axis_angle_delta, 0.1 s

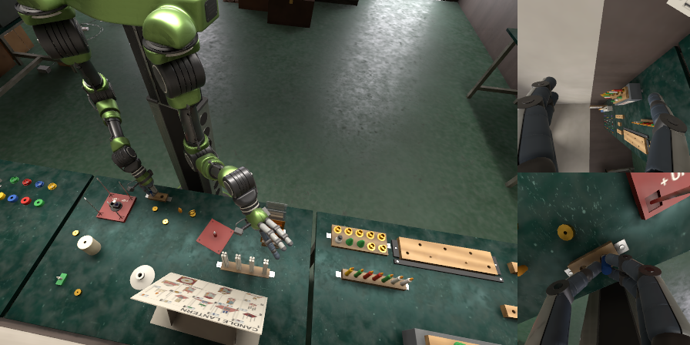R 194 -28 51, 0 0 -100, -17 -98 0, 5, tips 0 -11 146, 12 11 147, -12 11 147. L 339 664 411, 49 86 -14, -7 -12 -99, 126, tips 0 75 145, 12 -74 147, -12 -74 147. Base. Camera 618 694 1176, -54 -21 -81, -40 92 3

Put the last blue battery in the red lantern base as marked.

right position: 0.0 0.0 0.7; gripper: 0.0; thumb: 0.0 0.6 -0.3; index: 0.0 -0.4 -0.2; middle: 0.0 -0.5 -0.2
left position: 0.0 0.0 0.0
base: 0.0 0.0 0.0
